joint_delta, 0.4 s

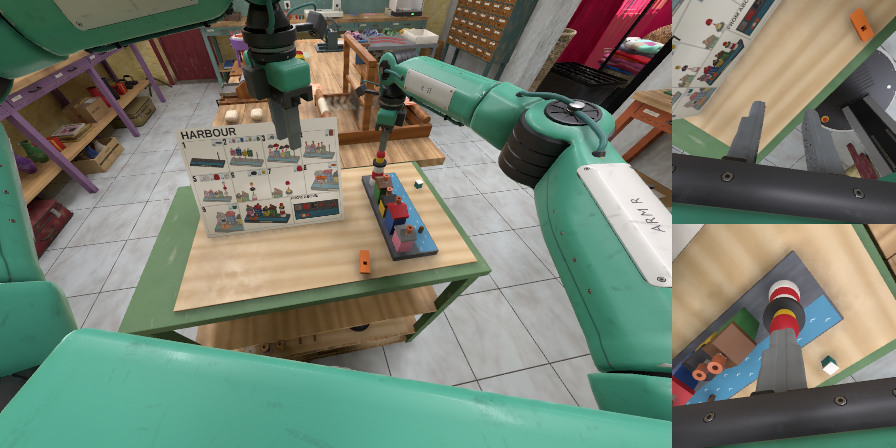R joints 98 4 -99 41 -78 90 -41, 781 -46 177, 0 2 -100, 98 -21 0, 0. L joints 121 39 -93 107 -63 98 27, 501 149 346, 1 0 -100, -67 -74 -1, 34. Torso joints 617. Base. Camera 133 12 554, 64 9 -76, 14 -99 0

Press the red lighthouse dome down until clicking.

R492499498497497493498500 L499499500498500500499500 B500500500
